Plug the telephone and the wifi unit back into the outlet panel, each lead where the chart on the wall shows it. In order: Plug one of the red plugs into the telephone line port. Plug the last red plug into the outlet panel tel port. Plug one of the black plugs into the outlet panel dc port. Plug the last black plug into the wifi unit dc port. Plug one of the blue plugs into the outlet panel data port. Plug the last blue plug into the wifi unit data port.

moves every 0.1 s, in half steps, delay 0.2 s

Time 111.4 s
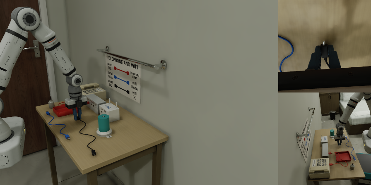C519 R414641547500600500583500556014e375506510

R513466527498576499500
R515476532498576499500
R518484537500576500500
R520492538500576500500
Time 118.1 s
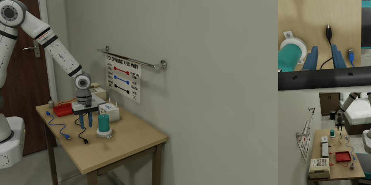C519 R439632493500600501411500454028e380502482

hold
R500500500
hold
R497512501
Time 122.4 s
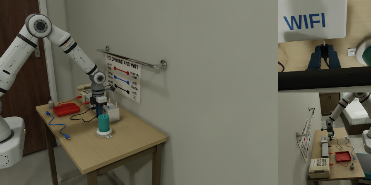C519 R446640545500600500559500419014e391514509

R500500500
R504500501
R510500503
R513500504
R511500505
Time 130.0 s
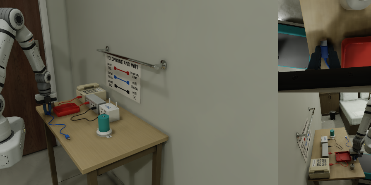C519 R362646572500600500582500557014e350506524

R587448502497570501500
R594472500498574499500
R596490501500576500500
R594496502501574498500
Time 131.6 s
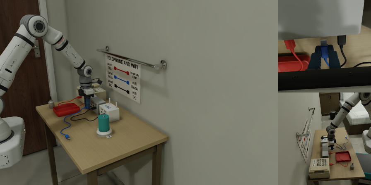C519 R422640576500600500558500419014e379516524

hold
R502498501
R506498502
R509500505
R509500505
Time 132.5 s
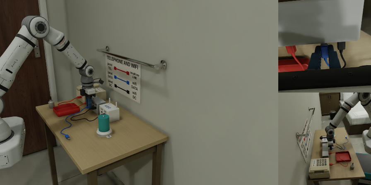C519 R425640577500600500559500419014e381517525

hold
R503500503
hold
hold
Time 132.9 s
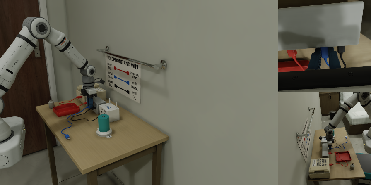C519 R426640578500600500559500419014e381518526

hold
R505500504
R510500507
R513500511
R513500511
R513500511
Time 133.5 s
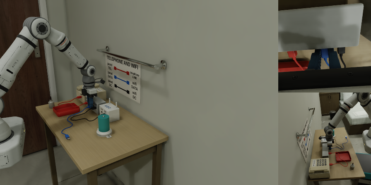C519 R427640579499600499559500419014e382519526

R514500509
hold
hold
R504500501
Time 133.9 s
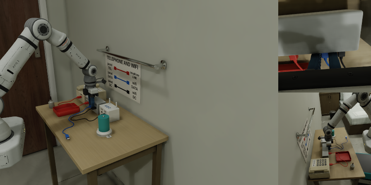C519 R428640579499600499559500419014e383519527

R499500497
R497500497
hold
hold
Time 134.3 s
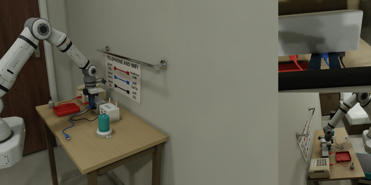C519 R428640579500600500559500419014e382519526

R497500497499500502514
R497500497499500502510
hold
hold
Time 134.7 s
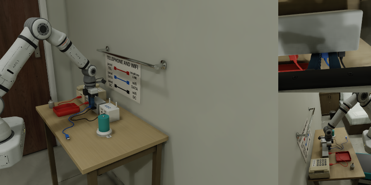C519 R427640579500600500559500419019e382519526

hold
hold
R500484500500504500504
R498456499500508500500
R493444475501524498500
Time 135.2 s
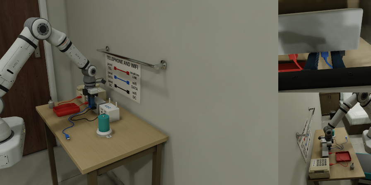C519 R427639579499600500558500418025e382518526

R486456433501546498500
R479476399500564500500
R477488392499570502500
R478496397497572501500
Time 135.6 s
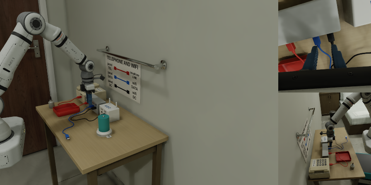C519 R425631568500600500533500406028e377510516

R481500402498572499500
R479500405498572499500
R479498407500572500500
R481500408500574500500
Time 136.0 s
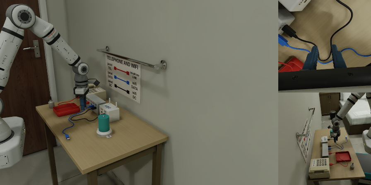C519 R421630548500600500484500401028e373504505

R481500408498574499500
R480500404497572501500
R477498399497572501500
R477500392500570500500
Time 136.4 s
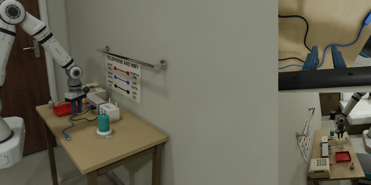C519 R417630529500600500437500422028e368499495

R476504388498568499500
R478512397498554499500
R483520421498532499500
R490520453
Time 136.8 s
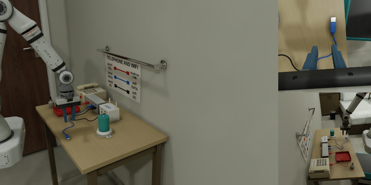C519 R413631507500600500409500458028e363496486

R496514480
R499504496
R499500502500500500500
hold
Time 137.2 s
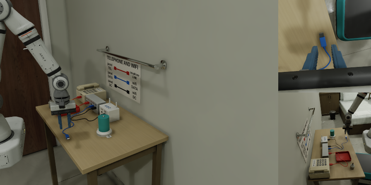C519 R411634501500600500407500463028e364496484

hold
R503526503500490500500
R507550504500482500500
R507568504500484500500
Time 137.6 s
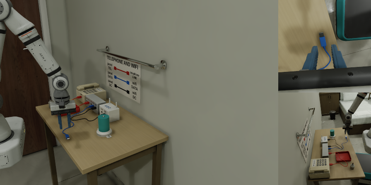C519 R412635501500600500408500461028e366497485

R503562503500490500500
R497548501
R500530500
hold
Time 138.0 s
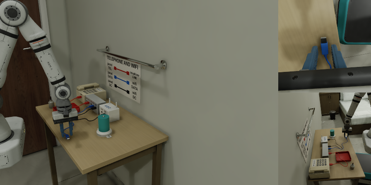C519 R412648502499600500412499453028e379503490

hold
hold
R500504500500500500472
R500502500
hold
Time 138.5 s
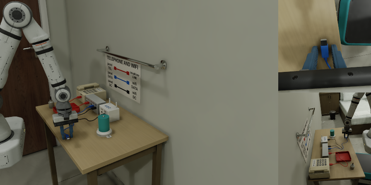C519 R412649502500600500412500453028e380503490

hold
hold
hold
hold
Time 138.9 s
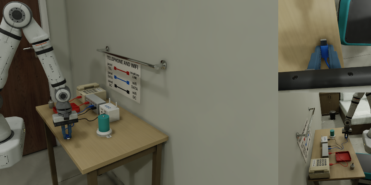C519 R412649502500600500412500453014e380503490

hold
R500470500499492502500
R504440508499480502500
R514424529500456500500
R526432556500436500500
R535454574500424500500
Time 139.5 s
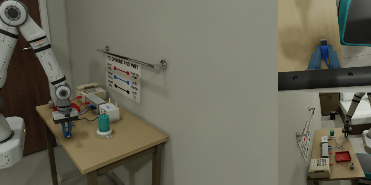C519 R413641503500600500416500445014e371499488

R538474579500422500500
R537490577502420501500
R537496577502422501500
R535498576502422501500
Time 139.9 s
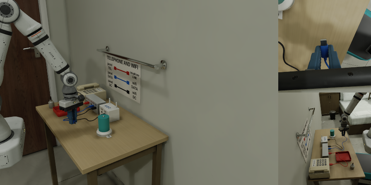C519 R420633518500600499455499411014e371500493

R536500578500422500500
R538502581500422500500
R539506582500422500500
R541520582502424501500
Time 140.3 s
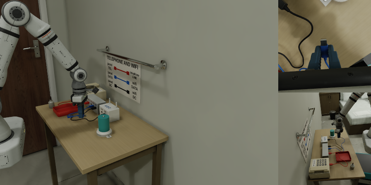C519 R427633533500600499508499400014e376504501

R541532578502430501500
R540534561502454501500
R537526541
R526514519501496498500
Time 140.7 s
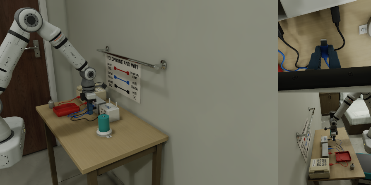C519 R434637549499600499555500417014e385512511

hold
hold
hold
R500500500
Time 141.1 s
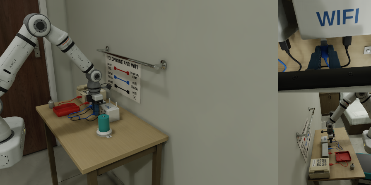C519 R439640553500600499559500419014e387514513

R502500501
R506500502
R509500505
R511500505
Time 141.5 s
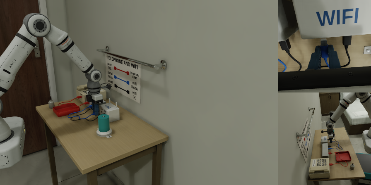C519 R439640553500600500558500419014e387514513

R510500507
R508498507
R508498507
R507498504
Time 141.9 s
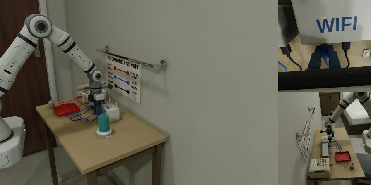C519 R441640554500600499558500419014e389515514

R505500504
hold
hold
hold
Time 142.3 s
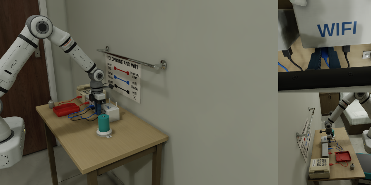C519 R442640555500600499558500419014e389516514

R507500504
R512500508
R515500511
R513500511
R513500511
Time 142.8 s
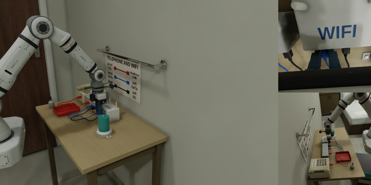C519 R443640556499600499558500419014e390517515

R512500508
R510500507503500499500
hold
hold
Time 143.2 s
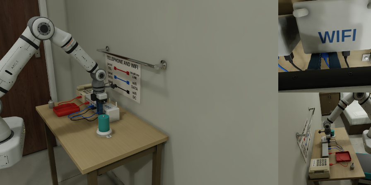C519 R444640556499600499558500419014e391518515

R503500503
R498500499
R499500497
hold
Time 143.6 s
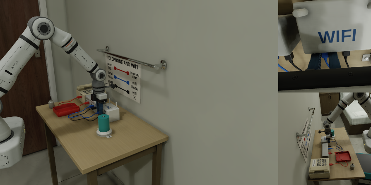C519 R444640556500600500558500419014e390517515

hold
R499500497500500500514
R499500497500500500510
hold
R498500499
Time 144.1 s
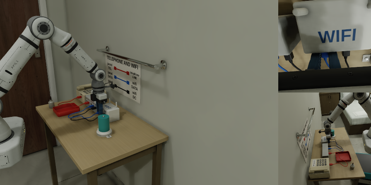C519 R444640556500600500559500419017e390517515

R498486499500500500533
R496462499
R486432491
R471410480
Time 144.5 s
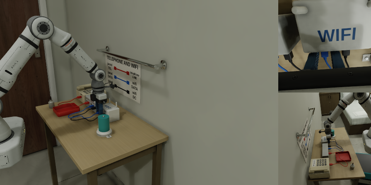C519 R444639556500600500559500419024e389515514

R458400468
R449400463
R449412463
R453428469
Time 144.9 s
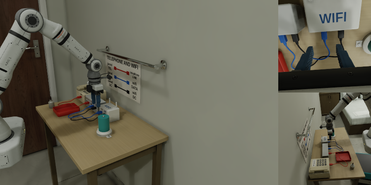C519 R438621552500600501559500419057e376505504

R469452478
R485476489
hold
hold
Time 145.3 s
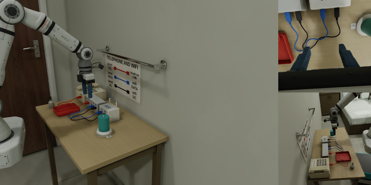C519 R430608546500600501559500419060e367499497

hold
hold
hold
hold
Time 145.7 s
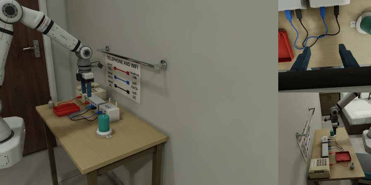C519 R429608546500600500559500419060e367499497

hold
hold
hold
hold
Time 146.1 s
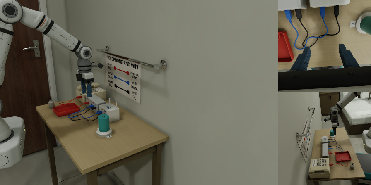C519 R429608546500600500559500419060e367499497

R500500500
done
